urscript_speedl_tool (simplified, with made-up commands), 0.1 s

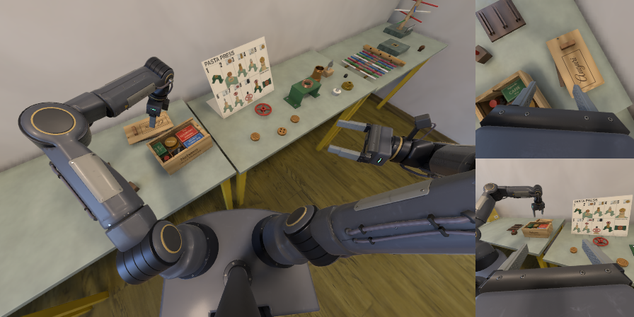R 299 375 300, -84 21 49, 52 6 85, 110. L -362 505 501, -47 88 -4, -6 1 100, 75. Base. Camera 650, 0 86 51, 100 0 0

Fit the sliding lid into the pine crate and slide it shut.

right: speedl(in_tool([0.000, 0.000, 0.000, 0.00, 0.00, 0.00]), a=5)
right: rq_move(0)
left: speedl(in_tool([0.219, 0.100, 0.156, 0.38, 0.01, -0.78]), a=5)
left: rq_move(82)
set_base([0.000, 0.000, 0.00])
